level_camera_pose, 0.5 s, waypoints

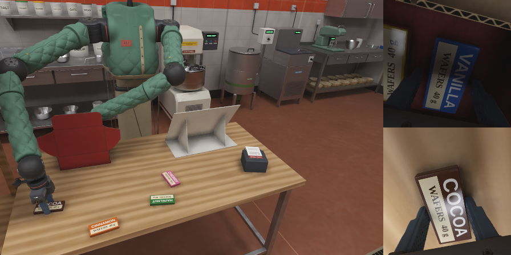R -553 826 751, 9 100 2, -23 0 97, 49. L -491 819 1126, 3 100 -8, 94 0 33, 66. Base. Camera 841, 3 48 88, 100 -6 0
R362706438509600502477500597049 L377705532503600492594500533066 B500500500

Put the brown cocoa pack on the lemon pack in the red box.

R361684442509600502484500599044 L379682532503600492595500531066
